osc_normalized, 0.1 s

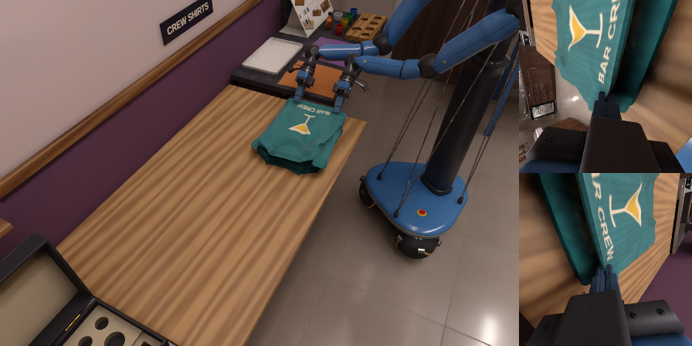R 661 -247 107, 54 47 -70, 52 46 72, 5. L 537 -102 106, 54 47 -70, -53 -46 -71, 4. Base. Camera 1332 1124 1144, -23 -67 -70, -93 36 -3

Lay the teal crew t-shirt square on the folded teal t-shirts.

[0.000, 0.000, 0.000, 0.000, 0.000, 0.000, 1.00, 0.000, 0.000, 0.000, 0.000, 0.000, 0.000, 1.00, 0.000, 0.000, 0.000]
